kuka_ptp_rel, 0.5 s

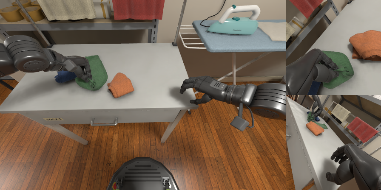R joints 126 84 -126 139 -117 23 -156, 409 -184 878, 28 27 -92, 65 65 39, 40, tips 15 19 125, 21 74 125, 4 75 125, -13 75 122, -27 77 109. L joints 130 65 -122 118 74 -48 42, 506 248 881, 3 -1 -100, -95 32 -3, 0, tips 15 -37 126, 22 -52 126, 3 -52 126, -13 -47 122, -27 -49 109. Torso joints 183. Base. Head 0 46. Camera 153 0 1253, 57 0 -82, 0 -100 0

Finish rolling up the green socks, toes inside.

L: PTP_REL {A1 0.32, A2 10.98, A3 -0.11, A4 8.99, A5 -5.62, A6 0.72, A7 -1.81}
